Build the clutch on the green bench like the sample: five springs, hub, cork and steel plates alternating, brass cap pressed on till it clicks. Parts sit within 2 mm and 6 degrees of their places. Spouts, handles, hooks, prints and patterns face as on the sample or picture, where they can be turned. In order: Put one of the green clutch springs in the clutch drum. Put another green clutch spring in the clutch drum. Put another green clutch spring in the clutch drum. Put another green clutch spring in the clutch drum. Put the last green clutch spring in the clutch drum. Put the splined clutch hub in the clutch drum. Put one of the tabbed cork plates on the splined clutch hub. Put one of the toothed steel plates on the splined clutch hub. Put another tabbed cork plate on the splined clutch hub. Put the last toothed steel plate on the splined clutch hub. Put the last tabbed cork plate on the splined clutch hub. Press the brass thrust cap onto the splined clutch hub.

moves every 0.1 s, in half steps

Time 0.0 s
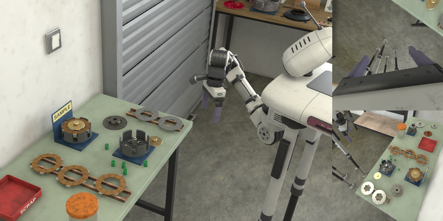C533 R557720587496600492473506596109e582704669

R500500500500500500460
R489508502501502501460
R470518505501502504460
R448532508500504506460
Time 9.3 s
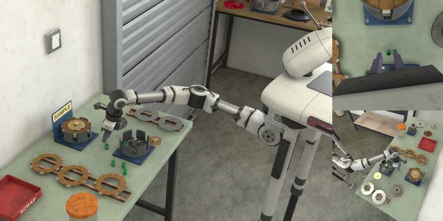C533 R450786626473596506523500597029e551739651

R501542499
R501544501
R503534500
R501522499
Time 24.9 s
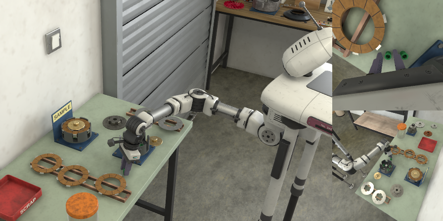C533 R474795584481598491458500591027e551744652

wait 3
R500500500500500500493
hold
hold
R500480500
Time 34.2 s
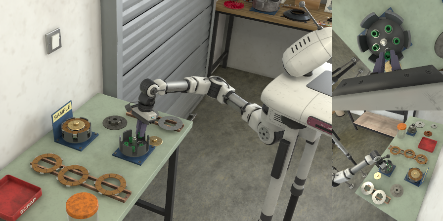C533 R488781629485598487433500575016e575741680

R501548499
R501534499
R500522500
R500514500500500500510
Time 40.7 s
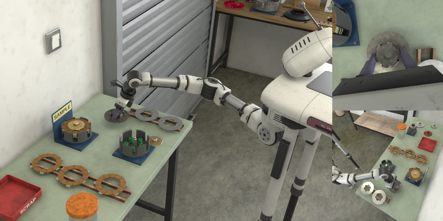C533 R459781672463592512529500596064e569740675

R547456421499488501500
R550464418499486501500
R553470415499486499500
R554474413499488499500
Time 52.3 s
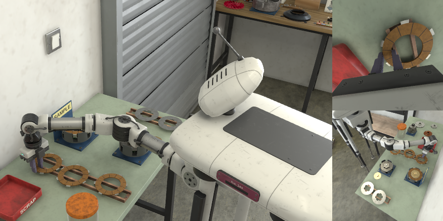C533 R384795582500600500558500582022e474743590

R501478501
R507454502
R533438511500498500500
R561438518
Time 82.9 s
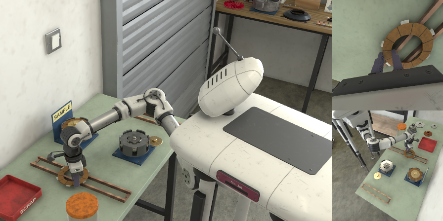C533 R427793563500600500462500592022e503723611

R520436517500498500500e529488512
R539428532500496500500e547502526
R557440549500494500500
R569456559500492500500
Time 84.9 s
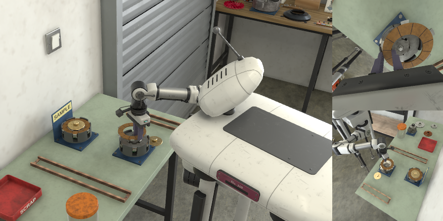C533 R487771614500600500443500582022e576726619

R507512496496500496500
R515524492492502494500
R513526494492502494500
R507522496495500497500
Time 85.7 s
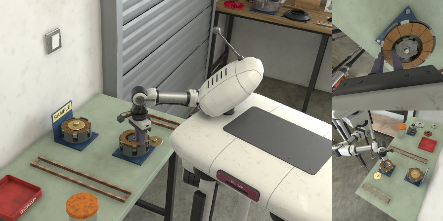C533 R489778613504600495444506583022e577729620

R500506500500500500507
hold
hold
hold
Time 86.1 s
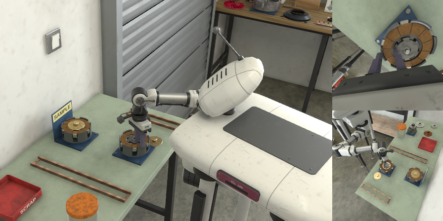C533 R489779613504600495444506583032e577730620

hold
hold
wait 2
R500476500
R502454506500498500508
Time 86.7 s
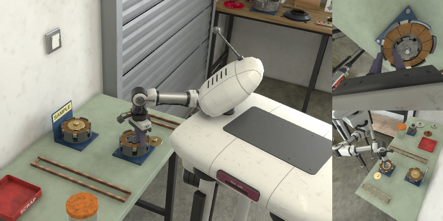C533 R489779613504600495444507583029e577729620

R510452523503490500500
R520464541506482500500
R532486560507474499500e525496489
R537508572509466498500e532488482
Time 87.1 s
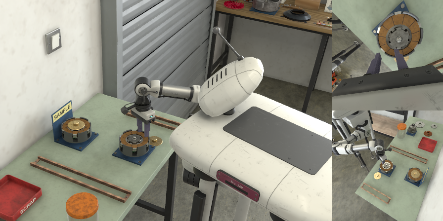C533 R492770619504600498436504577037e580726618

R538522576509464498500e532498485
R538528576509464498500e529514490
R537538575510466496500
R534546569510468496500
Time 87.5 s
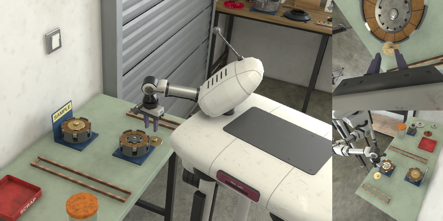C533 R501776638505600507416501555037e586729615

R524548548506478498500
R514544525504488499500
R505526509
R500510500
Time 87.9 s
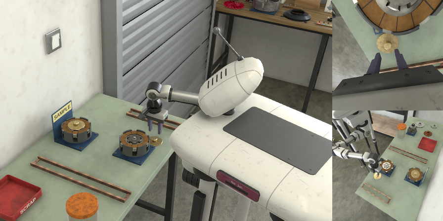C533 R505785645506599511411500545037e589733615

hold
hold
R499512501500492500500
R499526501500484500500
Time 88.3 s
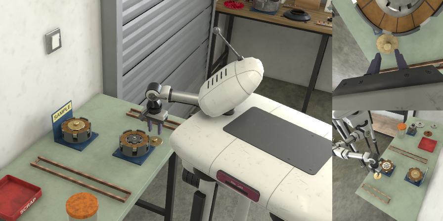C533 R505786645505599511410500543037e589734615

R499542501500482500500
R499552501500482500500
R499546501
R500532500500496500500
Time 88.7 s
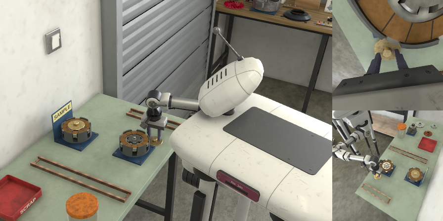C533 R505796645504599512405500532037e590739616

R499516499
hold
hold
R500498500500500500462
R501500501
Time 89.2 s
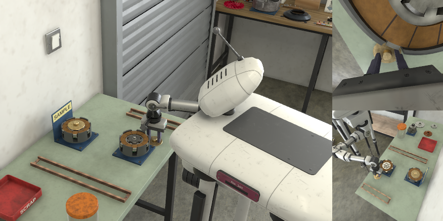C533 R504797645504599512405500532037e590740616

hold
hold
hold
hold
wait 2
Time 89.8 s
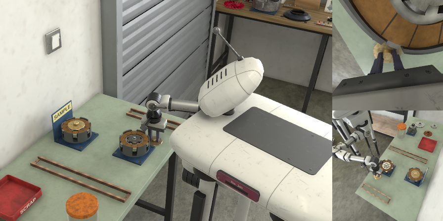C533 R505798645504599512405500532024e590740616

R500478500
R499452499
R496428496
R488412489499498501500
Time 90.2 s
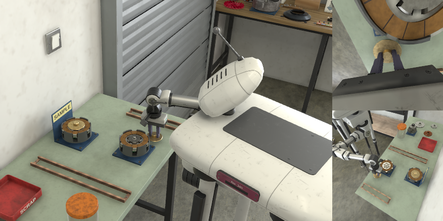C533 R504791645504599512405500532024e590736615

R474410477500496500500
R461418465500494500500
R448440450500492500500
R436462439500490500500
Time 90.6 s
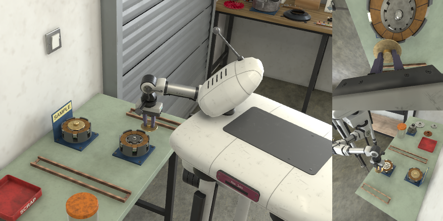C533 R496771637503599512404500528024e583726616

R432480435500488500500
R436492439500488500500
R456510459
R476524476499496501500
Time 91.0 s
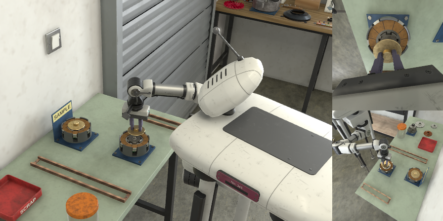C533 R484769626503599513402500520024e572723619

R491520490
hold
hold
hold
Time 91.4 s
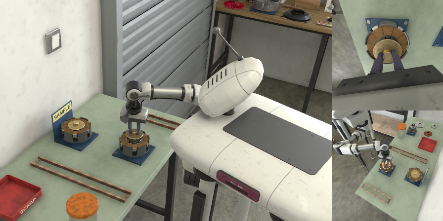C533 R482772624502599512402500519024e571724620

R500512503
R499524501501500499500
R500524500
R501518499
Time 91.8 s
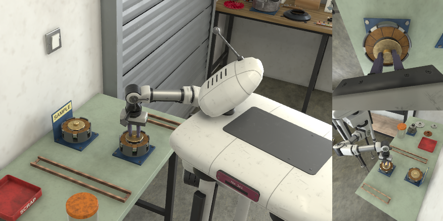C533 R482777624503599512402500519024e571726621

R500512500
R500512500
R500514500
R500514500
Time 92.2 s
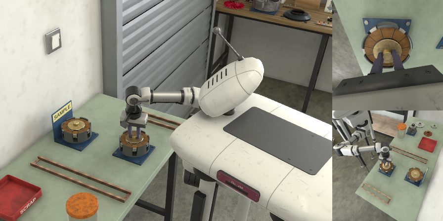C533 R482778624502599513402500519024e571727621

R500520500
R500524500
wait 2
R500516500
R500510500
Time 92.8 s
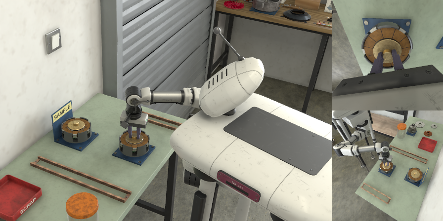C533 R482778624502599513402499519024e571727621

R500502500
R500498500
R500496500
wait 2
R500500500500500500500
hold
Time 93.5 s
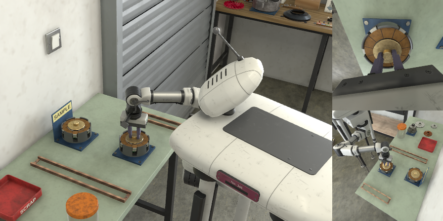C533 R482778624502599513402500519024e571727621

hold
hold
R500500500500500500515
hold
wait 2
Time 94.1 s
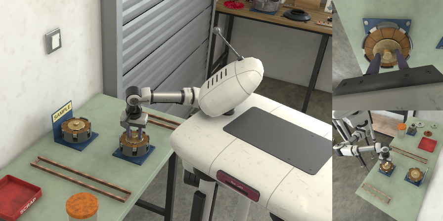C533 R482778624502599513402500519039e571727621

hold
hold
R500494500
R500476500499500499500
R500456500
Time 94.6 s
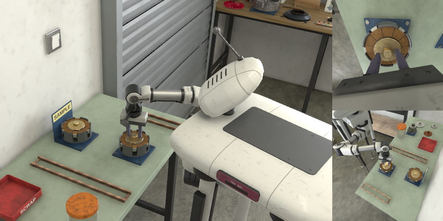C533 R482775624503599512402500519039e571726621

R500436497
R499424493
R498422494
R498430494
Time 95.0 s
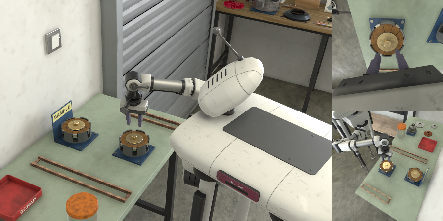C533 R482759623502599512402500519039e570719619

R499446496
R500464497
R501484499
R500496500
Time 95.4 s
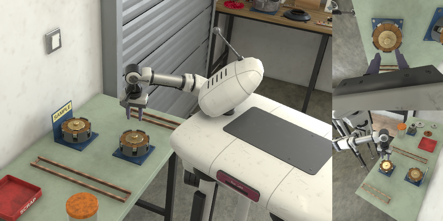C533 R482752622503599512402500519039e569715617

hold
hold
hold
hold
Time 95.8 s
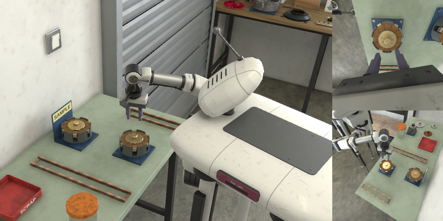C533 R482752622503599512402500519039e569715617

hold
hold
hold
hold
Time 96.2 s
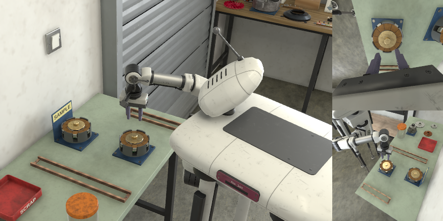C533 R482752622503599512402500519039e569715617

done
